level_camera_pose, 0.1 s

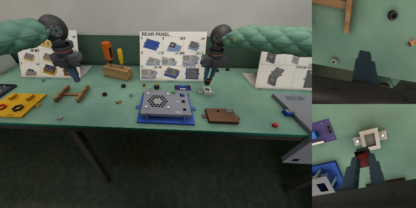R 282 365 622, 0 100 0, 100 0 -5, 18. L -369 319 534, 0 100 0, 100 0 -5, 0. Base. Head 3 41. Camera 468, 0 66 75, 100 0 0
R570591405500600500600500495018 L408580383500600500600500495000 B500500500 E500500

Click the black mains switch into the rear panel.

R561587400500600500600500495000 E501500
